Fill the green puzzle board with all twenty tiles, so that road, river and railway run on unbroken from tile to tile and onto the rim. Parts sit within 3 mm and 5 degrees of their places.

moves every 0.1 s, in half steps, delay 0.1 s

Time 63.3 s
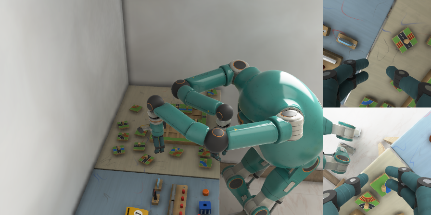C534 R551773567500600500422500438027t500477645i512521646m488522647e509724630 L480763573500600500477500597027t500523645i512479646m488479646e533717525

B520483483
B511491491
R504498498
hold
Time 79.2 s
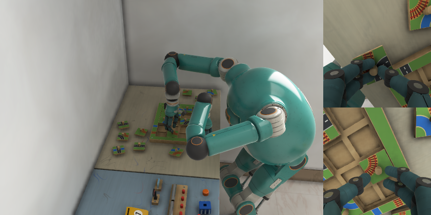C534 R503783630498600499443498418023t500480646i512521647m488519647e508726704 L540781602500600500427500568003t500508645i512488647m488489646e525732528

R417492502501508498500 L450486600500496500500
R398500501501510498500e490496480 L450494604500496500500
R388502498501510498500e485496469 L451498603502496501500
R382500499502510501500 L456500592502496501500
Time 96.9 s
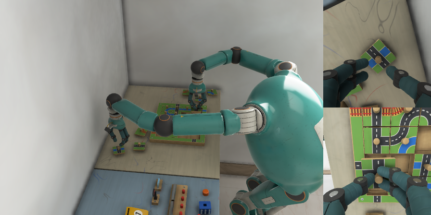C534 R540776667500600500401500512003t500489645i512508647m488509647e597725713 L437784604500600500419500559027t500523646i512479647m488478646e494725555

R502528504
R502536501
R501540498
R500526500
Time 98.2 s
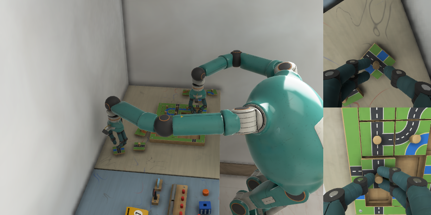C534 R540786667500600500401500513003t500489645i512508647m488509647e598730714 L436786604500600500423500563019t500518646i512482647m488482646e495727556

R500514500 L500528503t500494500i500506500m500505500
R500514497 L500524500t500494500i500506500m500505500
R501512498 L500514500t500494500i500506500m500505500
R500508500 Lt500494500i500506500m500505500
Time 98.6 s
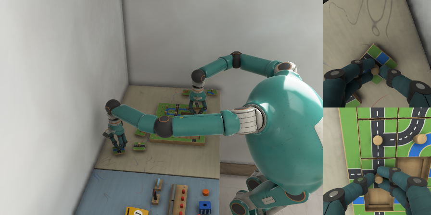C534 R541789667500600500401500513003t500489645i512508647m488509647e598732713 L436791604500600500423500563006t500511646i512489647m488487647e495729557

Lt500499499i500506499m500502500
Lt500497498i500502498m500501499
hold
Li500500499
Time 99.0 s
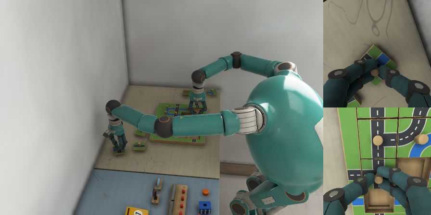C534 R541789667500600500401500513002t500489645i512508646m488509646e598733713 L436792605500600500423500564003t500510646i512492647m488489647e495729557

R500502500t500499500i500502500m500502500
Rt500493500i500508500m500508500 L500496500
R500500500t500489500i500513500m500512500 L500484500
R500494500m500511500 L500470503
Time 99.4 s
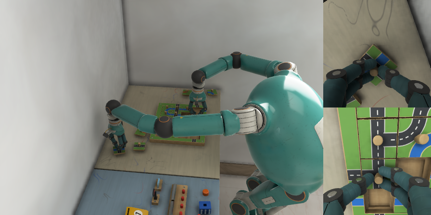C534 R541790667500600500401500513015t500483645i512515646m488515646e598733713 L436790604500600500423500563003t500509645i512491647m488488646e495729557

R500476500 L513458512500502500500
R499460502m500503500 L531452525500504500500
R492456514 L556456543500508500500
R482460532 L578466559500512500500
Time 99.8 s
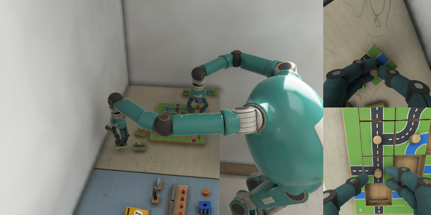C534 R540783668500600500401500513027t500478645i512521646m488521646e598729714 L443781610500600500425500566003t500509645i512491647m488488646e494724554

R470476559 L593478572498514499500
R460492582e507482507 L604486582500514500500
R459502601 L610494587500516500500
R464500615 L611500585500516500500
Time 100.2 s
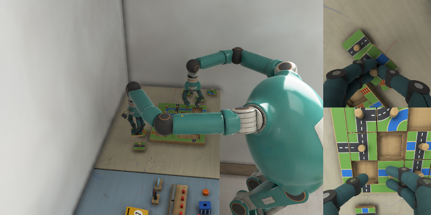C534 R534780682501600500401501513027t500477645i512521647m488522646e599726715 L462778624499600500431499573003t500509645i512491647m488488646e494724555

R472500621 L611500585500516497500
R482500620 L610500584500516497500
R494502621 L610500584501516498500
R504502621 L607502584501516498500
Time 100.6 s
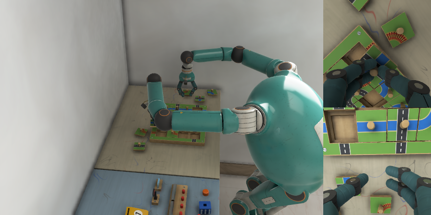C534 R529780708501600499401501513027t500477645i512521647m488522646e601725717 L487778642500600500441500581003t500509645i512491647m488488646e495726565

R511508611 L597500577501514498500
R515518595 L582502564500512500500e516500563
R515526565 L557510544500508500500
R511528540 L536522526501506498500
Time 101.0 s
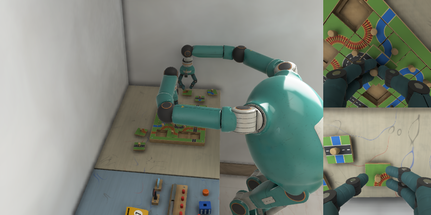C534 R532783731501600499401501513027t500477645i512521647m488522646e605726719 L508778657499600500450500586003t500509645i512491647m488488646e499727583

R504520518 L516534512
L505538504
L500528500
hold
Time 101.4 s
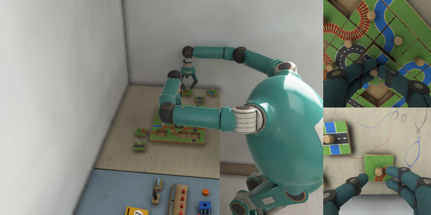C534 R533786734501600500401501513027t500477645i512521647m488522646e605728719 L510785659500600500451500587003t500509645i512491647m488488646e499731584

hold
hold
R500512500t500505500i500495500m500495500 L498504499497498498500
R503522500 L497510500496498495500
R503526500t500505500i500495500 L497514500498498496500
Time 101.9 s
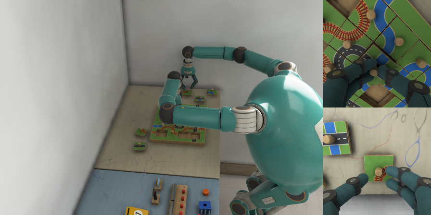C534 R533787734501600500401501513022t500480645i512519647m488519646e605729719 L510786659501600499450502587003t500509645i512491647m488488646e500732584

R500520500t500505500i500495500m500495500 L498514499
R500512500t500505500i500495500m500495500 L500514500
R500506500t500505500i500495500m500495500 L502514501
Rt500505500i500495500m500495500
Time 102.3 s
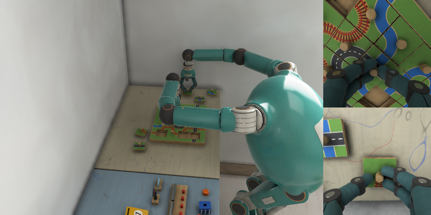C534 R533791734501600500401501513010t500486645i512513647m488514647e605730719 L509789659503600498449503586003t500509645i512491647m488488646e500733585

Rt500505500i500495500m500495500 L500504500
Rt500505500i500495500m500495500 Lt500499500m500503499
R500500500t500501500i500499500m500499500
Rt500502499i500499499m500499499 Lm500502500
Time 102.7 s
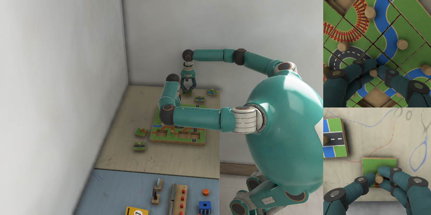C534 R533791734500600500401500513003t500490646i512510647m488510647e605730719 L509790659503600498449503586003t500509645i512491646m488488646e500733585

R500500500 L500502500t500499500i500501500m500501500
R500496500 Lt500500499i500499500m500499500
R500484500e503482502 L500500500t500502500i500497500m500497500
R500470497e500480503 L500494500t500504500i500496500m500496500
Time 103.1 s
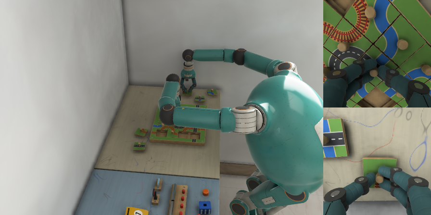C534 R533790734501600500401501513003t500490646i512510647m488510647e605730719 L509790659503600498449503586003t500510645i512491646m488488647e500733584

R498458486e503478502 L500476500t500505500i500495500m500495500
R496454468 L498460499t500511500i500489500m500491500
R493456438 L487454493i500491500m500494500
R491466413 L474456489500500503500
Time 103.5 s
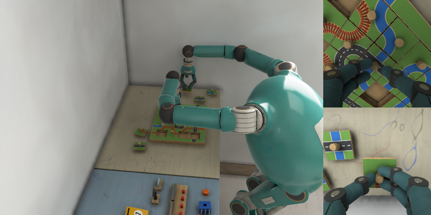C534 R532782729500600500401500513003t500490646i512510647m488510647e606725719 L509784659503600499450503586020t500518646i512483646m488480647e500731584

R487478395 L452464478
R486490382 L433472469502500501500
R486496376 L416474462502500501500
R486498376e464498474 L407474458500500503500
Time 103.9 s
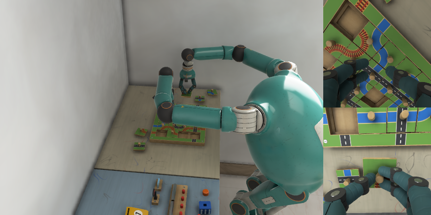C534 R529777705500600501401500513003t500490646i512510647m488510647e603724718 L497777654501600500449501586026t500522646i512479646m488478647e498726580

R487500377499498502500 L403472457
R487500377 L404472456
R487500377498498499500 L415474461
R486498376 L427480467
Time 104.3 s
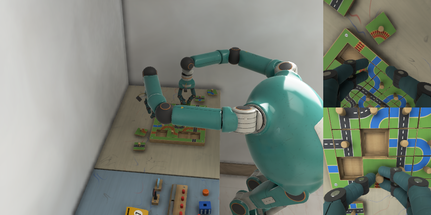C534 R526777675500600500401500512003t500490646i512510647m488510647e592725709 L474770644500600500450500586027t500522646i512479646m488478647e496722572

R486500379 L449486478
R487500377e448496435 L471492486
R487500377e448494428 L487496493
R488500380e454496427
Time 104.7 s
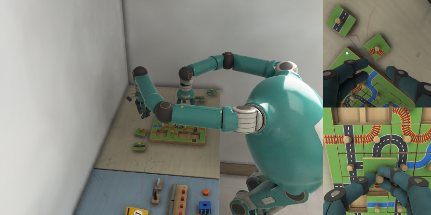C534 R523777652500600500401500512003t500490646i512510647m488510647e583725698 L467768641500600500450500586027t500522646i512479646m488478647e496720572

R489500391500498500500
R488500410
R492510435
R496522460499500502500
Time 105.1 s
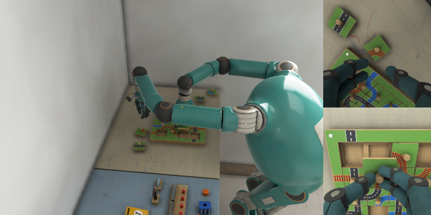C534 R520778629501600500401501511003t500490646i512510647m488510647e572725680 L467768640500600500450500586027t500522646i512479646m488478647e496720572

R499534484
R500540497
R500526500
hold
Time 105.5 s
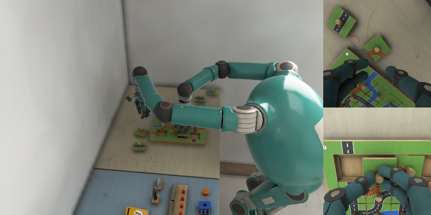C534 R520785627500600500401500511003t500490646i512510647m488510647e572729679 L467768641500600500450500586027t500522646i512479646m488478647e496720572

hold
R500500500
hold
R500504500498500499500
R500508500497500498500
R498512499497500498500
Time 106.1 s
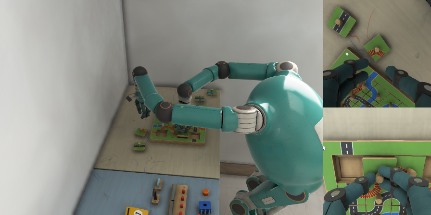C534 R520785627500600499401500511003t500490646i512510647m488510647e572729679 L467768641500600500450500586027t500522646i512479646m488478647e496720572

R498514499
R500514500
R500514500
hold
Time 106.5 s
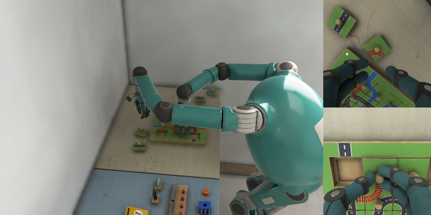C534 R519788627501600498401502511003t500490646i512510647m488510647e572731679 L467768641500600500450500586027t500522646i512479646m488478647e496720572

hold
hold
R500502500t500500499i500499499m500500499 L497500488
Rt500495500i500504500m500504500 L491500471
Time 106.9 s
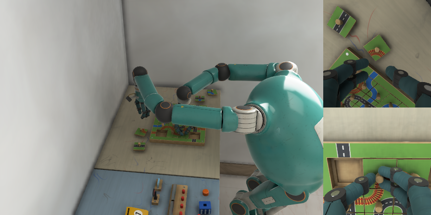C534 R519789627501600498401501511003t500490646i512510647m488510647e572732679 L467768641500600500450500586027t500522646i512479646m488478647e496720572

R500500500t500490500i500510500m500509500 L486500448
R500494500t500489500i500511500m500510500 L482498426
R500476500 L478500408
R500462503m500504500 L474500400
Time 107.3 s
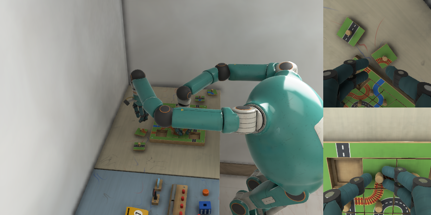C534 R519789627501600498401501511019t500481646i512518646m488517646e572732679 L464768630500600500449500586027t500522646i512479646m488478647e495720562

R500458517 L473498397
R500462537502502501500 L475498398
R500474569e517478544 L479500409
R498486595502500501500 L482500423
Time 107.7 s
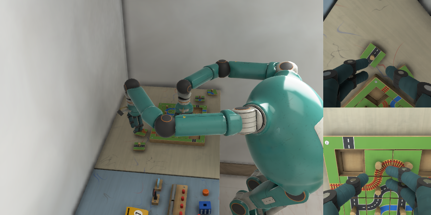C534 R520780632500600499401501512026t500478645i512521646m488521646e574727685 L457768606500600500449500586027t500522646i512479646m488478647e497718540

R498490622 L485500445
R500490633 L492500467
R500488638
R498490639503500500500 L500500497
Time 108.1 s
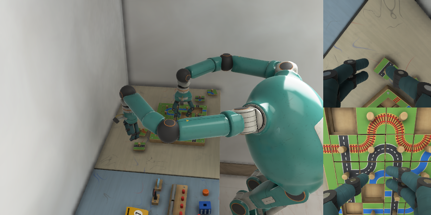C534 R520778655500600499401500511026t500478645i512521646m488521646e581726696 L455768596500600500449500586027t500522646i512479646m488478647e498717534

R498490639e541486549 L500500500
R498488639e538482542
R500486638500500500500
R499488635
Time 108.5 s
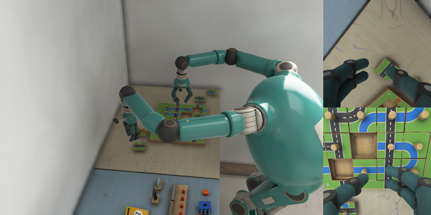C534 R520775689500600500401500511026t500478645i512521646m488521646e592722709 L454768595500600500449500586027t500522646i512479646m488478647e498717534

R498492622
R498492602
R499492573
R500494544
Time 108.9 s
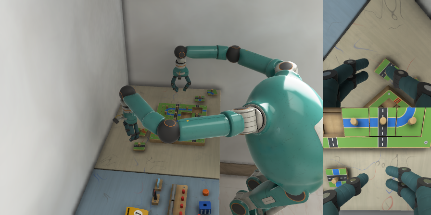C534 R520773711500600499401500511026t500478645i512521646m488521646e594722711 L454768595500600500449500586027t500522646i512479646m488478647e498717534

R499498519
hold
R500502500
hold
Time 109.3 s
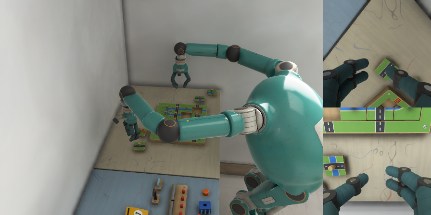C534 R520772717500600500401500511026t500478645i512521646m488521646e594721710 L454768595500600500449500586027t500522646i512479646m488478647e498717534

hold
hold
B497502495
B489509481
B479518463
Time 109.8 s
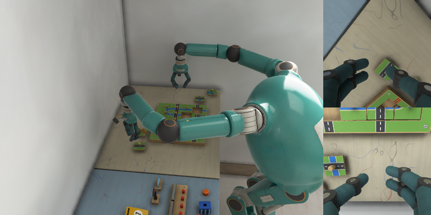C534 R521773717500600500401500512026t500478645i512521646m488521646e594721710 L454768596500600500450500586027t500522646i512479646m488478647e498717534

B472525451
B471526447
B474523454
B483515469
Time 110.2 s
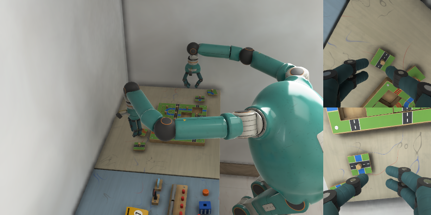C534 R544772716500600500404500526026t500478645i512521646m488521646e617721697 L460768606500600500463500593027t500522646i512479646m488478647e493717539

hold
hold
hold
hold
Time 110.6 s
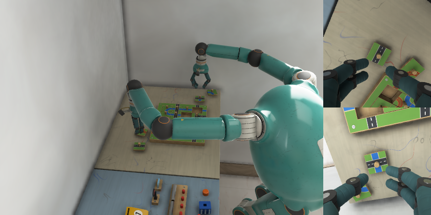C534 R549773716500600500405500530026t500478645i512521646m488521646e620721695 L461768609500600500467500594027t500522646i512479646m488478647e493717540

hold
hold
hold
R504528501 L500512503
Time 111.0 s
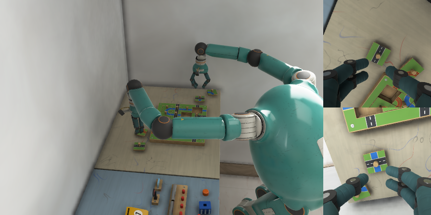C534 R549773716500600500405500530026t500478645i512521646m488521646e620721695 L461768608500600500467500594027t500522646i512479646m488478647e493717540

R507554500 L502528504
R509562501 L504556508
R507552500 L506574509
R506532499 L505572506
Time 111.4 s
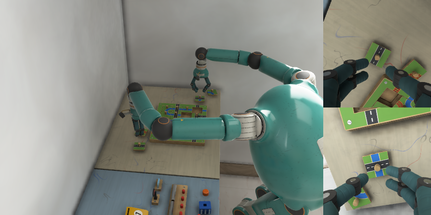C534 R550781716500600500405500530026t500478645i512521646m488521646e621726696 L462774609500600500467500594027t500522646i512479646m488478647e492719540

L502554504
L500528503
hold
hold
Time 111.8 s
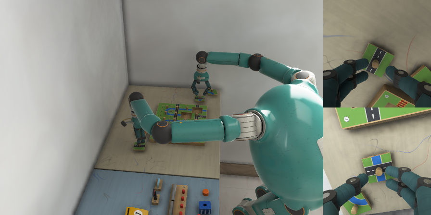C534 R551786716500600500405500530026t500478645i512521646m488521646e622728696 L463786610500600500467500594027t500522646i512479646m488478647e492724541

R500512500t500504500i500496500m500497500 L500512500t500496500i500504500m500504500
R500524500t500505500m500496500 L502524501t500495500i500505500m500505500
R500528500t500505500i500495500m500496500 L502528501t500495500m500505500
R500520500t500505500i500495500m500496500 L501522498t500495500i500505500m500505500
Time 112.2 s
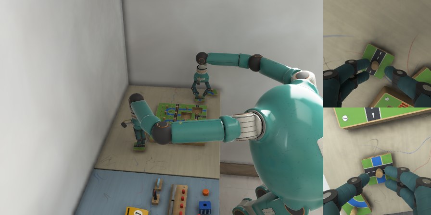C534 R551788716500600500405500530021t500481645i512519646m488519646e622730696 L463788611500600500466500594021t500519646i512481647m488481647e492725541

R500512500t500505500i500495500m500496500 L501514498t500495500i500505500m500505500
R500506500t500505500i500495500m500496500 L500506500t500495500i500505500m500505500
R500504500t500505500i500495500m500496500 Lt500495500i500505500m500505500
Rt500505500i500495500m500496500 Lt500495500i500505500m500505500
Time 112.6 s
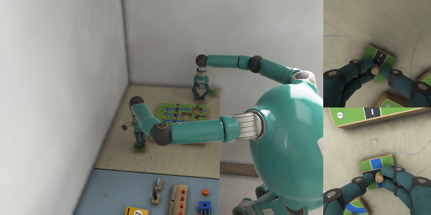C534 R551791716500600500405500530009t500487645i512513647m488514646e622731696 L463792611500600500466500594008t500512646i512488647m488488647e492726541

Rt500505500i500495500m500496500 Lt500495500i500505500m500505500
Rt500499500i500499500m500496500 Lt500500499i500500499m500506500
R500498500t500502499i500499499m500499500 Lt500497499i500503499m500502499
R500496500t500503499i500498499 L500498500
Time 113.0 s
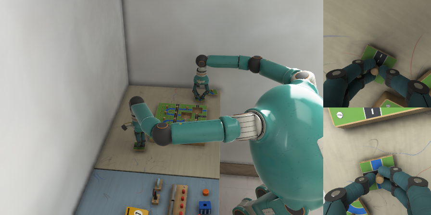C534 R551791716500600500405500530004t500490646i512510647m488511647e622731696 L463792611500600500466500594003t500511646i512490647m488491647e492726541

R500484500 L500484500t500496499m500500499
R498470499500498500500m500499499 L502470501500502500500
R497458490500488500500m500498499 L516458504500512500500
R495454479500472500500 L536452508500524500500
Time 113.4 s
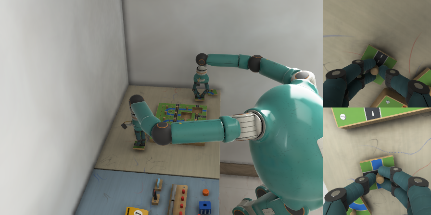C534 R551788716500600500404500529003t500491646i512510647m488512647e622730696 L463789611500600500467500594002t500510646i512490647m488491647e492725541

R492456463500450500500e499472502 L566456515500542500500
R489464447500432500500 L592466519498560499500
R483476434500416500500 L613478525498574499500
R481488427497404500500 L626486527500582497500
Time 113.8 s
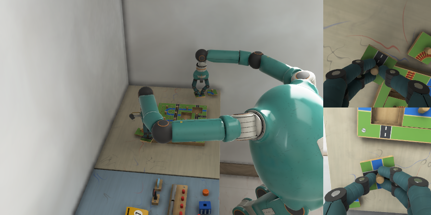C534 R549779708500600500400500495003t500491646i512510647m488512647e622725697 L476779613500600500497500600002t500510646i512490647m488491647e492721539

R480496424497400500500 L631494527500586497500e498500520
R484498427500402500500 L629498529498586499500e496506539
R485500432500412500500e481494489 L633500531500586497500e497514552
R486502443498426499500 L629500529500584497500e500518564
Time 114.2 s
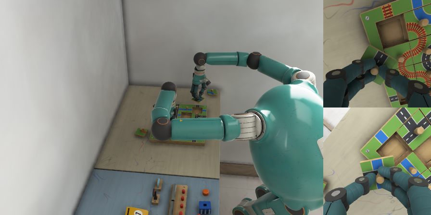C534 R544777690500600500435500424003t500491646i512510647m488512647e618724694 L508778619499600500563501578002t500510646i512490647m488491647e492722547

R491510461500446500500 L617500525500576497500e502516566
R495524477500468500500 L596504520498564499500
R498534489500486500500 L568512515500546497500
R500536497499496502500 L542520510501528498500
